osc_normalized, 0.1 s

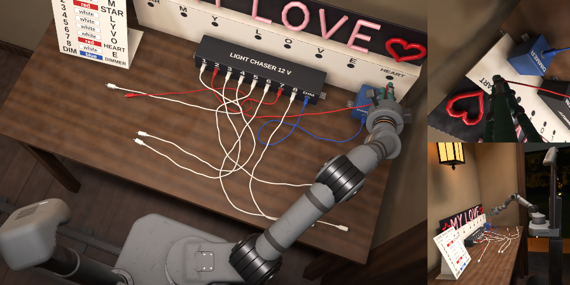R 762 -364 167, 87 -1 -50, -50 0 -87, 16. Base. Camera -75 -123 1522, 34 14 -93, 35 -94 -1

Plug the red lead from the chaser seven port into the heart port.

[0.024, 0.005, -0.002, -0.002, 0.006, 0.000, 0.87, 0.000, 0.000, 0.000]
